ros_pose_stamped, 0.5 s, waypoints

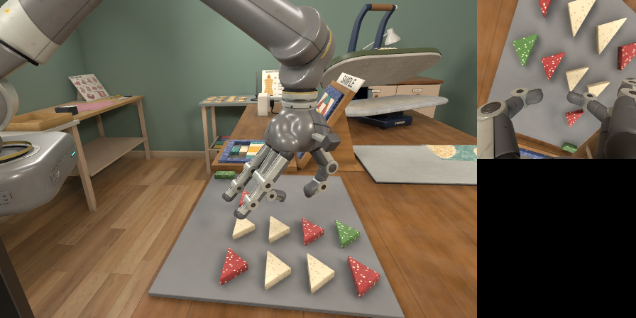R 601 -180 72, -1 0 -100, -100 -3 1, 41, tips 0 -36 160, 30 120 161, 0 28 160, -30 124 158. Base. Camera 365 -609 340, 26 89 -36, 95 -30 -4
pose: {position: {x: 0.6013, y: -0.1805, z: 0.0720}, orientation: {x: 0.717, y: -0.697, z: -0.006, w: 0.004}}
gripper: {position: 0.0408}
thumb: {thumb_x: 0.0000, thumb_y: -0.0356, thumb_z: 0.1597}
index: {index_x: 0.0303, index_y: 0.1203, index_z: 0.1609}
middle: {middle_x: 0.0000, middle_y: 0.0285, middle_z: 0.1602}
ring: {ring_x: -0.0303, ring_y: 0.1239, ring_z: 0.1578}
base: {forward: 0.0000, left: 0.0000, turn_left: 0.000}

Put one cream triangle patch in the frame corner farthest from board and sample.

pose: {position: {x: 0.5785, y: -0.3050, z: 0.0477}, orientation: {x: 0.558, y: -0.830, z: -0.007, w: 0.005}}
gripper: {position: 0.0362}
thumb: {thumb_x: 0.0000, thumb_y: -0.0307, thumb_z: 0.1573}
index: {index_x: 0.0303, index_y: 0.1251, index_z: 0.1564}
middle: {middle_x: 0.0000, middle_y: 0.0295, middle_z: 0.1600}
ring: {ring_x: -0.0303, ring_y: 0.1253, ring_z: 0.1563}
base: {forward: 0.0001, left: 0.0000, turn_left: 0.000}
